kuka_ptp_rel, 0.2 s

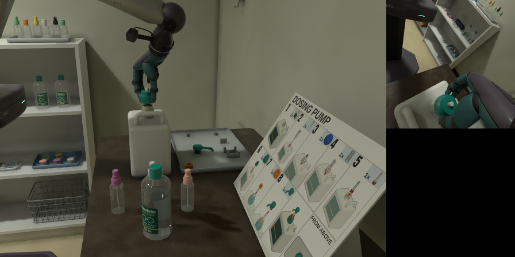R joints 20 44 25 74 9 85 -127, 536 22 228, 3 -7 -100, -60 80 -7, 40, tips 14 10 124, 24 65 126, 6 65 125, -10 43 56, -22 42 51. Torso joints 670. Base. Camera 597 -959 475, 7 94 -34, 100 -8 1

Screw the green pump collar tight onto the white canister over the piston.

PTP_REL {A1 0.01, A2 0.40, A3 -0.07, A4 0.12, A5 -0.13, A6 -0.46, A7 -0.19}
GRIP(24.4)
SET_thumb({thumb_x 1.0, thumb_y -0.1, thumb_z 0.8})
